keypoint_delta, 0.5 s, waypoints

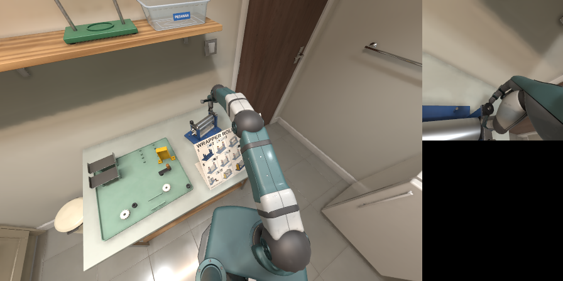R -5 645 756, -6 100 -1, -16 0 99, 18, tips 15 24 124, 17 70 125, 6 43 66. Base. Camera 804, 0 80 60, 100 0 0

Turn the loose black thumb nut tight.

R454512460609477585560476569t500500500i498501501m500500507
